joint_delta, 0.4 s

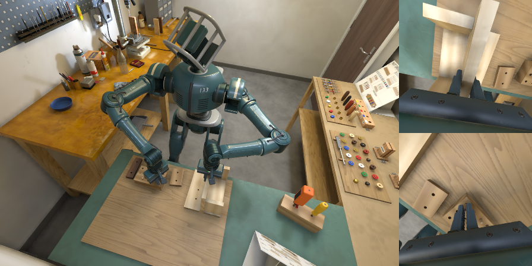R joints 100 16 -119 87 -77 64 3, 481 -57 76, 0 1 -100, 88 -47 -1, 6. L joints 83 47 -84 110 -95 92 64, 434 185 141, 1 0 -100, 3 -100 0, 18. Torso joints 390. Base. Camera 904 226 978, -66 -14 -74, -27 96 5

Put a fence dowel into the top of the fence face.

R469531587514572498322494 L498498497499496498501483 B500500500
